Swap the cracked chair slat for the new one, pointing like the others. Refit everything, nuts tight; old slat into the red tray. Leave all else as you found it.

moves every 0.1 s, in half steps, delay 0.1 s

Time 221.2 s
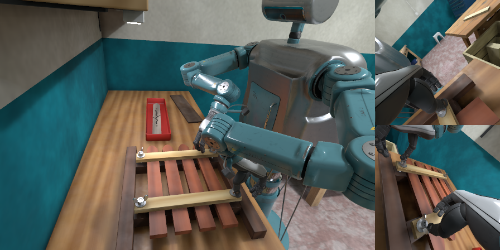C528 R528608410500600500428500431032t513526624i521573625m504572625e509562491 L547608355500600500402500481031t517474624i521428625m504428625e576550314

R540500474t500494501 L482500542
R520500459t502495501 L506500542t498505501e483500510
R497500455t504497500 L526500535t496504501
R476500466t506500500 L541500520t494502500
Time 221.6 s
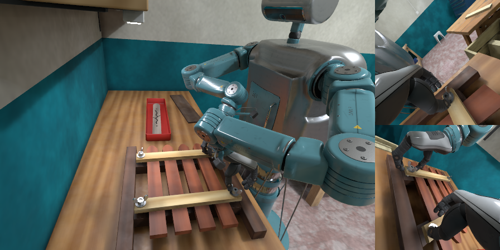C528 R532608403500600500428500430041t511516625i521573625m504572625e511562483 L547608363500600500402500481039t520482625i521428625m504428625e572551316

R460500481t506504500 L546500498
R457500503t505506500 L537500475t496496499
R461500525t502508499 L522502459t499493499
R478500541t499508499e488492543 L500502454t502493500
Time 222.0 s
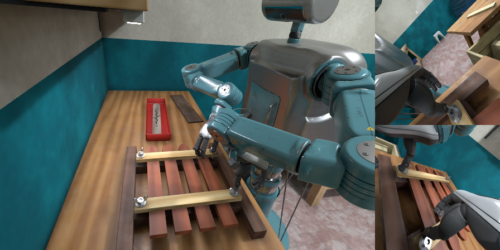C528 R525608401500600500428500430041t519517625i521573625m504572625e511562484 L554608361500600500402500482041t509484624i521428625m504428625e578551314

R497502547t496507499e491494542 L479500458t506494500
R522502540t494503500 L461502474t507497501
R538504527t493498500 L454502495t507500501
R544504504t494495501 L459502519t505503501
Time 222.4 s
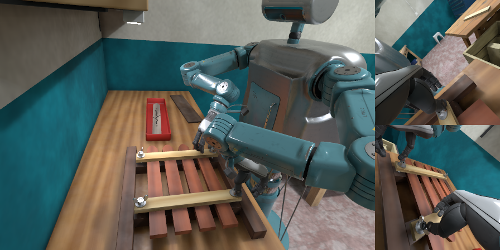C528 R526607409500600499428499431028t517529623i521573625m504572625e509561492 L549608355500600500402500482031t515474624i521428625m504428625e579550312

R543504481t497491501 L473500536t502505501
R528504464t501491501 L497500542t499505500
R510504456t505493501 L518500540t497506500
R484502461t508498501 L536500527t494504500e509496495
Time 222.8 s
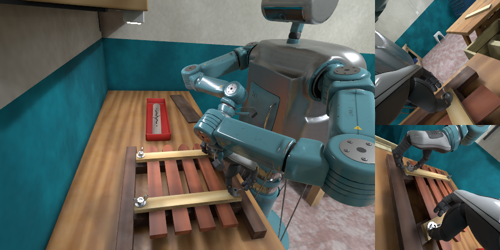C528 R532608405500600500428500430040t508518624i521573625m504572625e511563486 L545608362500600500402500481036t521479625i521428625m504428625e572552316

R466500472t508502501 L546500509t494500500
R459498495t506505500 L543500486t494496499
R458500517t503508500e488486532 L532502466t497493499
R472500536t500509499 L510502456t500492499
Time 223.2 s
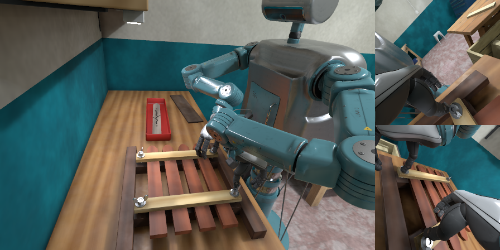C528 R526608401500600500428500430043t519515625i521573625m504572625e511562484 L553608362500600500402500482042t511485624i521428625m504428625e576551314

R491502546t497508499 L489502454t505493500
R514502543t495505499 L469500465t507495500
R533504534t493500500 L457502484t508499501
R543504512t493496501 L457502510t506502501
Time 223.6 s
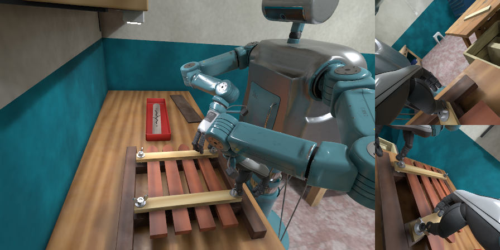C528 R525608409500600499428499431029t519529623i521573625m504572625e510561492 L550608355500600500402500482031t513473623i521428625m504428625e580550312

R546504489t495492501 L466502529t503504501
R535504469t499491502 L487500540t500505501
R520506459t504491502e510500452 L508500543t498506501
R496506459t508493502 L529500534t496505500
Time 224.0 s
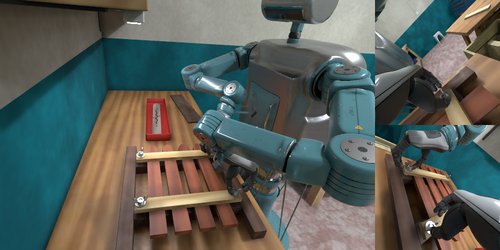C528 R532607405500600500428500431035t505523623i521573625m504572625e511563487 L545608361500600500402500481034t521477625i521428625m504428625e573551316

R475508467t512497501 L542502518t495502500
R462508486t515503501 L544502493t494498499
R458508506t516512501 L538500473
R466508524t513520500 L518500458t498494499
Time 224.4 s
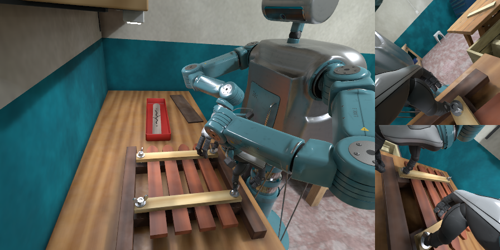C528 R527607401501600501428501430056t512502624i521573625m504572625e511562483 L553608363500600500402500481042t513485625i521428625m504428625e576552315

R481508540t507526499 L497502451t501493499
R502510542t501529498 L476502459t504494500
R520510535t495527497 L458502476t506497500e483492504
R531510518t493523497e503508497 L452502499t506501501
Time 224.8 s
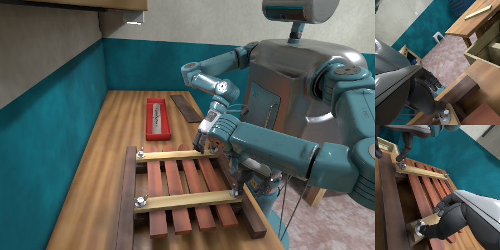C528 R527607409501600500428501430037t528521624i521573625m504572625e510562492 L550608355500600500402500482031t512474623i521428625m504428625e579550313

R538510499t491515497e507508475 L457502519t505504501
R530510480t493509499e509508463 L474502530t502505501
R521508467t495504499 L493500536t500505501
R508508466t500501500 L506500531t498505501
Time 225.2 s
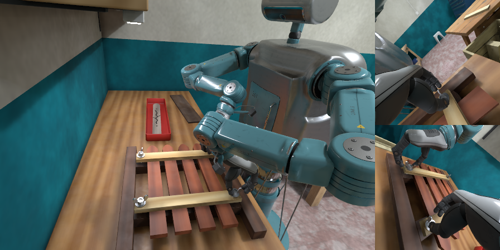C528 R532608406500600500428500431029t509529623i521573625m504572625e511563486 L544609360500600500402500481034t521477624i521428625m504428625e572551316

R499508471t506502500 L513502521t495504501
R497508481t511504501 L511502511t494502500
Rt514507501 Lt493499500
Rt516509500 Lt493497499
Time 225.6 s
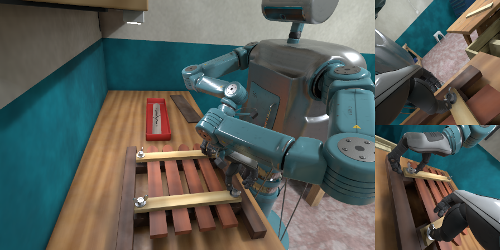C528 R532607403500600501428501430038t504519623i521573625m504572625e511563483 L546609363500600500402500481041t519484625i521428625m504428625e572551316

Rt518511500 Lt493495499
Rt514510499
L503498503500500500500t495494499
Rt501501500 Lt496494499
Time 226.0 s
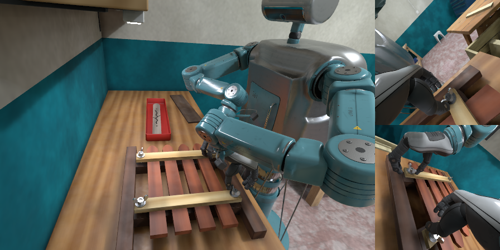C528 R532609402500600500428500430029t522528624i521573625m504572625e512564483 L546609363500600500402500481040t515483625i521428625m504428625e572552316

Rt494494501 Lt496493499
Rt492492501 L502500501t497493499
Lt497493499
Rt495495500 Lt498493499
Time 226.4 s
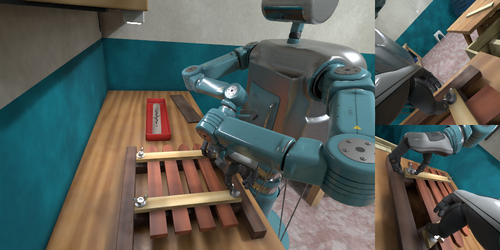C528 R532609402500600500428500430034t518524624i521573625m504572625e512564483 L546609363500600500402500481038t513481625i521428625m504428625e572551316

R500488500
R500470500t499499500 Lt499493498
R502468501500476500500
R502476501500444500500
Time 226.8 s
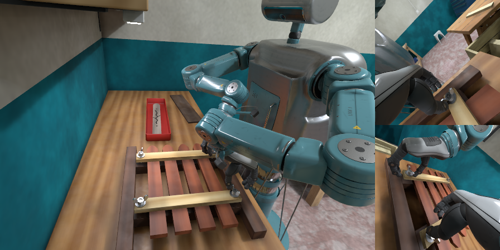C528 R532604402500600500433500426037t515521624i521573625m504572625e511561484 L546609363500600500402500481037t514480624i521428625m504428625e572551316

R500486504500420500500e478458556 Lt500493499
R502490505500410500500
R504494506501408498500
R506496507501408498500 Lt500493499
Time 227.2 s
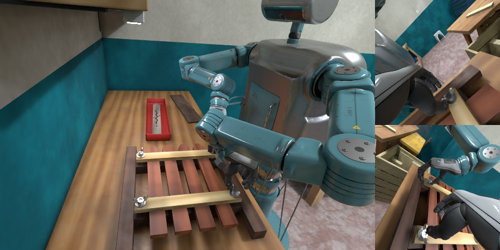C528 R532602403500600501481501402037t515521624i521573625m504572625e507554493 L546609363500600500402500481037t514480624i521428625m504428625e572552316

R504496506500408500500 Lt500492499
R502498505498410499500
R502500505498410499500
R506500507498408499500 Lt500492499
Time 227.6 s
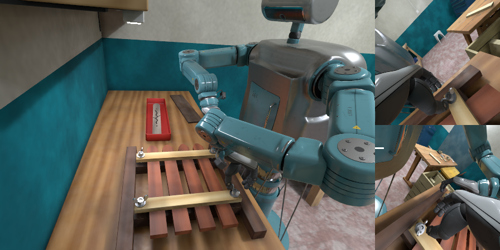C528 R533601404499600500547501412037t515521624i521573625m504572625e506548495 L546609363500600500402500481037t515479624i521428625m504428625e572551316

R508498508501406498500
R507498509500406500500
R507502509500418500500
R507506509500438500500 Lt500492499
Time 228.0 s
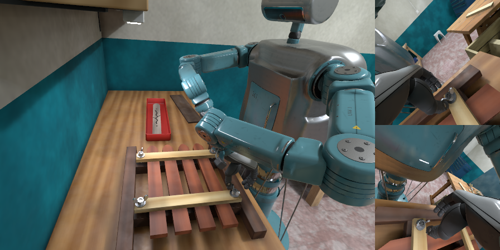C528 R534601406500600500592500461037t515521624i521573625m504572625e507551485 L546609363500600500402500481036t515479624i521428625m504428625e572551316

R504506506500462500500
R503504503499484502500
hold
R500500500
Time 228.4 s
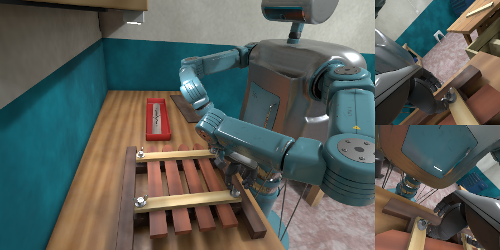C528 R535602407500600499599500484037t515521624i521573625m504572625e509552478 L546609363500600500402500481036t515479625i521428625m504428625e572551316

hold
Lt501492499
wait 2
R502514501 L507500503
R502528501 L509500504
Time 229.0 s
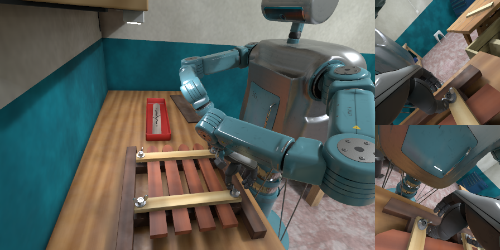C528 R535602407500600499599500483037t515521624i521573625m504572625e509552478 L546609363500600500402500481036t515479625i521428625m504428625e572551316

R499532502e502508496 L509500504t500492498
R498526504e501504498 L510500502
R501514513500500500500 L510500502
R503506528 L509500504501500498500
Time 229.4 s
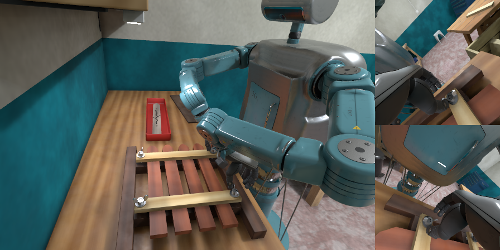C528 R535609408500600500599500484037t515521624i521573625m504572625e510554478 L547609364499600500402499481036t516479624i521428625m504428625e572552316

R515502535
R530500530 L508498501
R542498514 Lt499493499
R546500494
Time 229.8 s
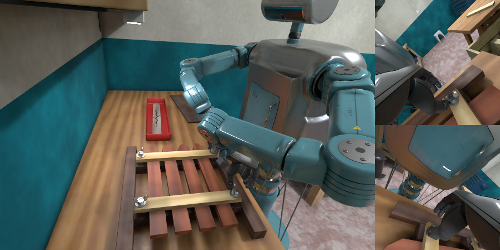C528 R539609414500600499599500483039t513518625i521573625m504572625e509555484 L547609364500600500402500481036t516479624i521428625m504428625e572552316

R536500472t502504500
R516498457t502505499 Lt498492499
R493498456t500506499
R475498463t498505499
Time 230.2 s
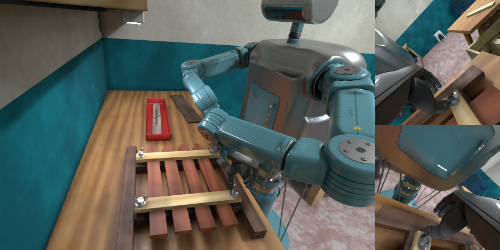C528 R544609407500600500599500483036t519521624i521573625m504572625e511556477 L547609364500600500402500481037t516480624i521428625m504428625e573552316

R460500483
R453500504t495500500e495490502 Lt498491498
R460502522t495497501
R474502535t496494501 Lt499490498
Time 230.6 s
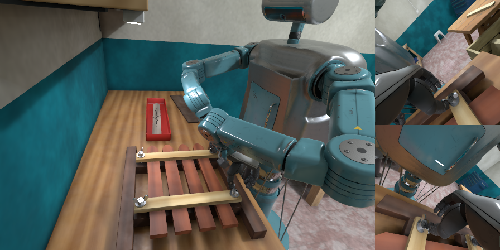C528 R537609405500600499599500484030t515528623i521573625m504572625e511555476 L547609364500600500402500481037t515480624i521428625m504428625e573552316

R491500535t499493501
R503500529t502494501
R506500518t504495501
Rt506496501
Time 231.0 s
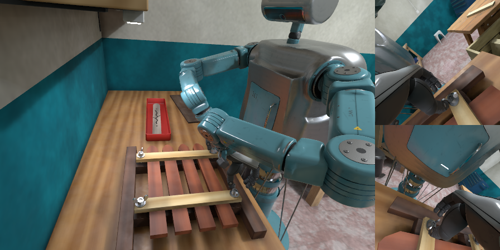C528 R536609411500600499599500484037t509521624i521573625m504572625e509555482 L547609364500600500402500481036t515479624i521428625m504428625e573552316

Rt507498501 Lt499491499
Rt508499500
Rt508501500
Rt508502500
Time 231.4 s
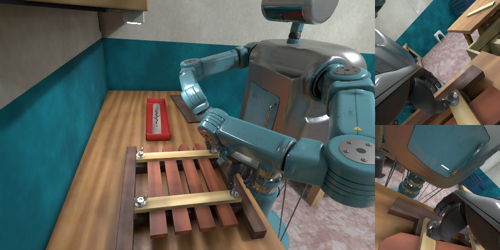C528 R536609411500600499599500484040t512518625i521573625m504572625e509555482 L547609364500600500402500481036t515479624i521428625m504428625e573552316

Rt508503500 L506500502
hold
Rt506504500
hold
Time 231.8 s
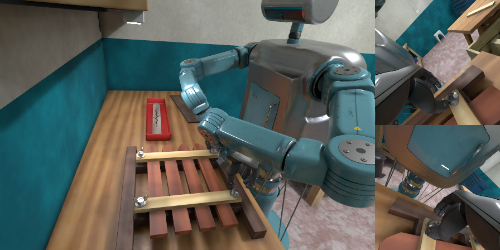C528 R536609411500600499599500484039t516518625i521573625m504572625e509555482 L547609364500600500402500481036t515478625i521428625m504428625e572552316

Rt505505499
hold
Rt502503499i500497500m500498500 Lt500494499i500502500m500502500
R496498498t500502500i500499500m500499500 L500496500t500498500i500505500m500505500
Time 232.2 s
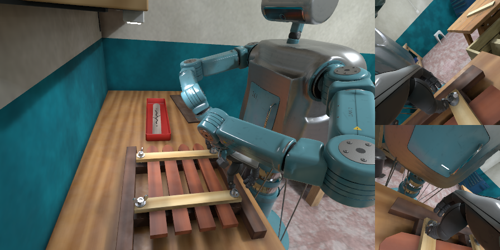C528 R536609411500600499599500484038t516520624i521573625m504572625e509555482 L547609364500600500402500481036t515478625i521428625m504428625e572552316

R492494492t499506499i500497499m500498499 L493494497t500499500
R494486489t500510499i500495499m500498499 L490486493t500495499i500501500m500499500
R497478488t500511498i500494499m500497499 L491478492500498500500t501490498i500503499m500501499
R497478492m500497500 L494474493500484500500t501487497i500505498m500502499
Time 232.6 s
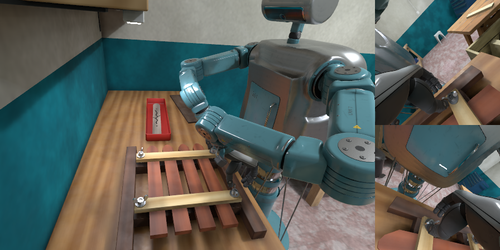C528 R535606409500600500599500484025t516528623i521567625m504569624e509554480 L545606363500600500402500480028t515474624i521432625m504430625e572551316

R499482497t499498501i500500501m500498501 L499474497500466500500t500501500i500501500m500501500
R500486500502496501500t499497501i500501501m500501501 L499480497500442500500t500503501i500500501
R499488502502492501500t499495502i500502501m500500501 L498488495500420500500t500501500i500501500m500501500
R499488502500490500500 L495494491500408500500t500502501i500499500m500499500
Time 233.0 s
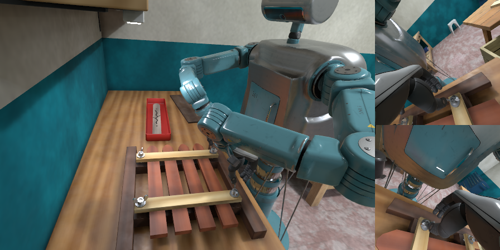C528 R534603409500600500599500486025t516528624i521567625m504568625e509552479 L545602362500600500418500443024t516472624i521434625m504432625e580548312

R498490504500488500500 L495494491500406500500m500501500e578476470
R496492505500486500500 L496496494502406501500
R495494507500486500500 L495498491502406501500
R495496507500488500500 L495498491500408500500
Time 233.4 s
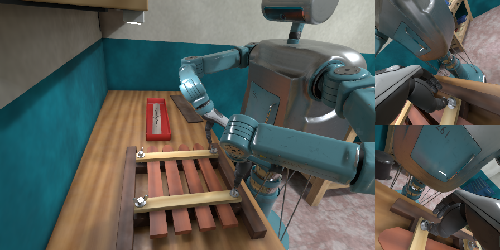C528 R534601410500600500600500496027t515526625i521567626m504568626e509551477 L544601360500600500475500403025t515473624i521433625m504433625e597544307

R497498507500488500500 L495500491500408500500
R498502506500490500500e500492496 L495500491500406500500
R498504504500492500500 L495502491499406502500
R499506502500492500500 L496506494499412502500
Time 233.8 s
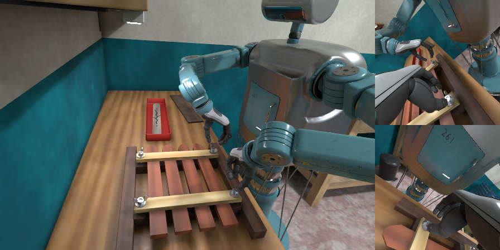C528 R533601411500600500600500503027t515526625i521567626m504568626e509550477 L543601358500600499535499406025t515473624i521433625m504433625e609540306

R499508502500492500500 L496508498502416501500
R497508501500494500500 L497506501504438502500
L499502502502472501500
hold
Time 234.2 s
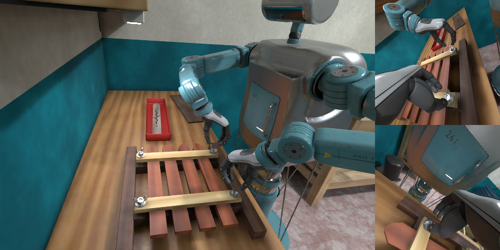C528 R533602412500600500600500508027t515526625i521567626m504568626e510550476 L542602358499600500577501436025t515473624i521433625m504433625e620536307

hold
hold
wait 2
R503510499500506500500t500505500i500496500m500496500 L500512500t500497500i500502500m500502500
R503520499500512500500t500505499i500497499m500498499 L500522500t500496500i500503500m500504500
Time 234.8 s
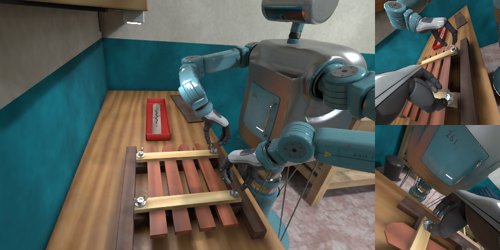C528 R533602411500600500600500507027t515526625i521567626m504568626e510551476 L542602358499600500577500436025t515473624i521433625m504433625e620536307

R500526500500510500500t500509498i500495499m500497499 L500526500t500499500i500499500m500499500
R500524500500506500500t500501500i500499500m500499500 L500524500500504500500t500496499i500501500m500501500
R501516498500520500500t500503499i500498500m500498500 L500516500500516500500t500499500m500501500
R502510501500536500500t501506498i500496499m500497499 L500508500500532500500i500501500m500501500
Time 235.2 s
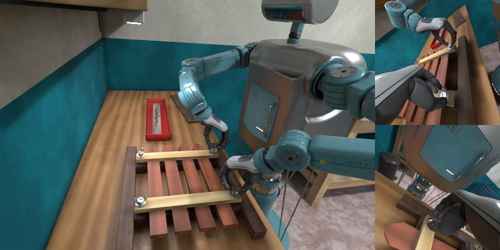C528 R533607411500600500600500499018t515532624i521563625m504564625e510553477 L542608358500600500575500434020t515470624i521434625m504434625e618537306

R502504501500552500500t501509498i500494499m500497499 L499504502500546500500t500496499i500503500m500501500
R504502500500562500500i500495499e489500556 L497500501500554500500t500491498i500505499m500502500
R504500500500572500500 L499500502500562500500m500503499
R505500498498578499500t502506499m500497500 L499500502500568500500t499491497i500505498
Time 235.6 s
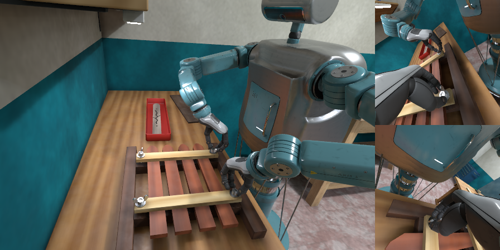C528 R533608411499600500592501460012t514534623i521558624m504563625e508555486 L542608358500600500548500413017t517468624i521436625m504436625e614540306

R505502498498582499500t502503499i500501500m500498499 L498498504500570500500i500506498m500502499
R503500497499584497500t502502500i500503501m500499500e494484550 L498500504500572500500t499492498m500501500e437518504
R503500497499584497500t503501500 L501500503500572500500
R502502496500582500500t504501500i500503501 L501498503498570499500t498491498
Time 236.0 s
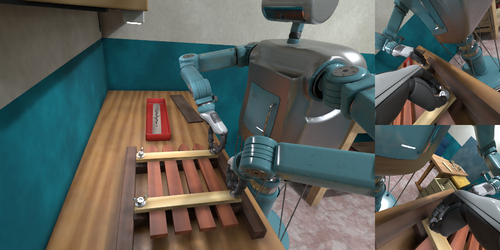C528 R534608411500600500545500411015t512532624i521560625m504564625e506552500 L542608359500600501492501400015t518468624i521437625m504439624e599545307

R502502496500576500500 L501498503498566499500
R502502496498570499500t504501500i500502500 L501500503500560500500
R499502497498560499500t505501500m500499500 L501500503500552500500t497492498i500505499
R499502497500548500500 L502500501498542499500t497493498
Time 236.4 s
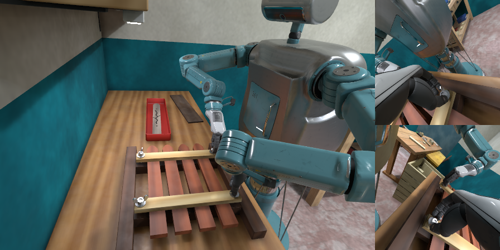C528 R534608410500600500502500400018t510530624i521561625m504564626e507554502 L542608359500600501455501411016t520468624i521436625m504439624e591548308

R498502499500530500500i500501500 L502500501498526499500i500504499
Rt506502500 Lt495494498
R497502501t507504500i500499500 Li501504499m500499500
Rt507505500m499497499
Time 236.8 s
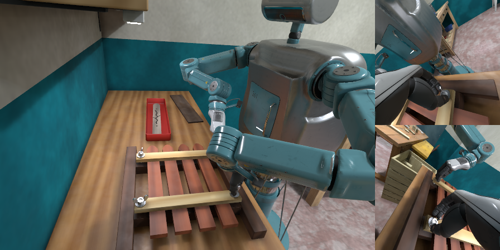C528 R535608410500600499485499401020t508529624i521562625m505565626e508559501 L542608359500600501442501419017t521469624i520436625m504439624e586549310

Rt507506500i500498500 Li501505499
Lt495491498i501506499m500501500
Rt508504500 Lt495490497i501507498
Ri500501500
R497502501502498501500t508503500 L501500498498496499500i501506498
R497502501502476501500t507497501i500507501m499503500 L501500498498474499500t494499499i501500500m500494501
R497502503502450501500t507486501i500516501m499511500 L501500498500450500500t494513501i501488501m500484502
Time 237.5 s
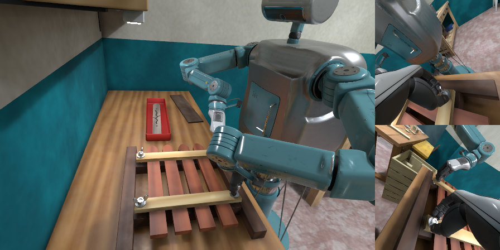C528 R535608410500600500489500401019t508530624i521561625m505565626e508557501 L542608359500600500445500416016t521468624i520436625m504439624e588549309

R498500504500438500500t506479500i500522500m499520499 L501498498499438502500t495523500i501480500m500479501e552480485
R498496504500438500500t503481499i500518499 L498494499499438502500t496524500i500479500m500482500
R499486502498452499500i500511499m500511499 L498486499500450500500t498515499i500488499m500489499
R500474500498466499500i500504500m500504500 L501478498500466500500t500506500i500496500m500495500
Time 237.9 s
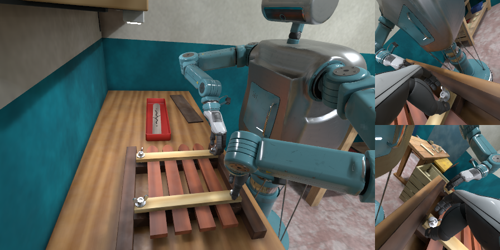C528 R534608410499600500527501404054t515513625i521581625m504582625e506551502 L542608359500600500481500402052t516486624i521419626m504420626e596546307

R500462500500482500500 L501464498500484500500t500501500
R498454504 L500454496
R495452511 L500450489
R491452520 L502452479
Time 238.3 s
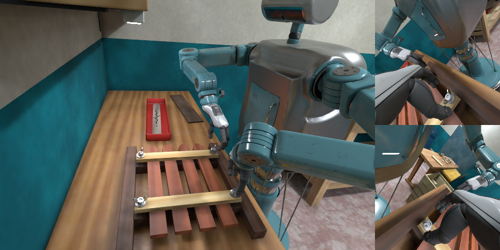C528 R534600411500600500542500409063t515508624i521586625m504586625e505546501 L542600358500600500497500400063t515492624i521415626m504415625e601543306

R485452535 L503454462
R479454548 L503456447
R476458555 L504458441
R476462555e510474557 L505460439
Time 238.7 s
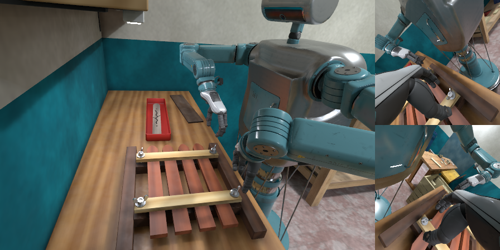C528 R531590418500600499542500409063t515508624i521585625m504586625e505541509 L542590351500600500497500400063t515492624i521415626m504415625e605539306

R479464550 L502464444
R481470544 L502468451
R482476536 L502476460
R486480527 L503482468
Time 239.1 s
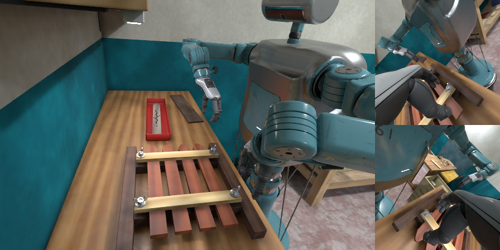C528 R526582429500600499542500409063t515508624i521585625m504586625e508536521 L543582339500600500497500400063t515492624i521415626m504415625e608537306

R493490517 L501490483
hold
hold
hold
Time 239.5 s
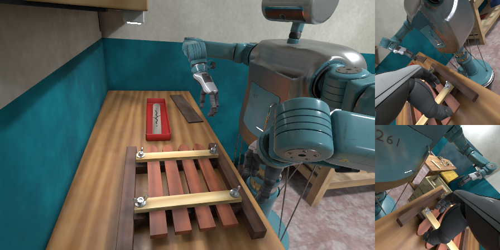C528 R525580433500600500542500409063t515508624i521585625m504586625e509536525 L543580334500600500497500400063t515492624i521415626m504415625e608537306

hold
hold
L500500500
hold
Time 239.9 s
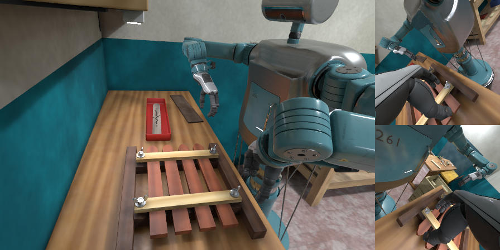C528 R525580433500600500542500409063t515508624i521585625m504586625e509536525 L543580334500600500497500400063t515492624i521415626m504415625e608537306

hold
hold
hold
hold
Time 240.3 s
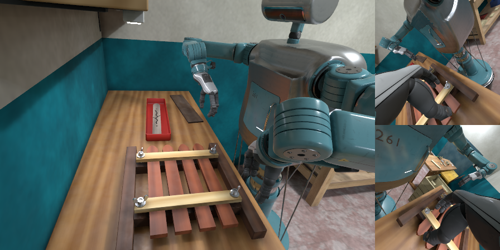C528 R525580433500600500542500409063t515508624i521585625m504586625e509536525 L543580334500600500496500400063t515492624i521415626m504415625e608537306

done
